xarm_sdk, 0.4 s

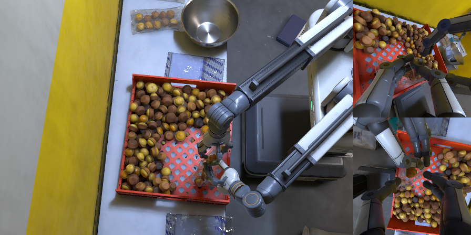R 535 348 244, -2 22 -98, 98 17 2, 45, tips 0 -31 145, 12 31 147, -12 31 146. L 548 389 220, 56 -62 -55, -36 -78 52, 0, tips 0 3 146, 12 -4 148, -12 -4 148. Camera 661 725 1664, 1 -33 -94, -100 -5 1
right.set_servo_cartesian([534.7, 348.3, 243.7, 178.7, -12.6, 100.3])
right.set_gripper_position(302)
right.move_thumb(0.0, -31.4, 145.5)
right.move_index(11.5, 30.5, 146.6)
right.move_middle(-11.5, 30.6, 146.4)
left.set_servo_cartesian([548.5, 389.4, 219.5, 136.8, -40.8, 7.0])
left.set_gripper_position(0)
left.move_thumb(0.0, 2.9, 146.1)
left.move_index(11.5, -4.2, 148.0)
left.move_middle(-11.5, -4.4, 148.0)

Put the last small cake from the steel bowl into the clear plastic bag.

right.set_servo_cartesian([545.5, 321.3, 258.1, 178.8, -17.6, 100.3])
right.move_thumb(0.0, -31.5, 145.4)
right.move_index(11.5, 30.7, 146.5)
right.move_middle(-11.5, 29.9, 146.3)
left.set_servo_cartesian([548.5, 389.3, 219.7, 136.8, -40.8, 7.0])
left.move_thumb(0.0, -7.4, 141.2)
left.move_index(11.5, 5.8, 143.1)
left.move_middle(-11.5, 5.7, 143.3)
